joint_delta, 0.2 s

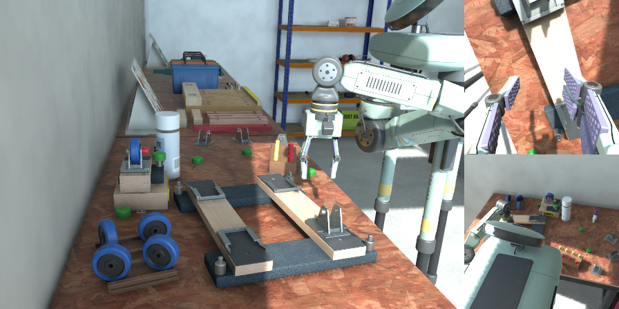R joints -107 110 64 120 -120 -101 81, 498 238 141, 0 1 -100, 98 -19 0, 59. Torso joints 615. Base. Camera 865 1224 513, -14 -94 -31, -99 14 3

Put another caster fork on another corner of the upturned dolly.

R523502467559463510495500 B500500500
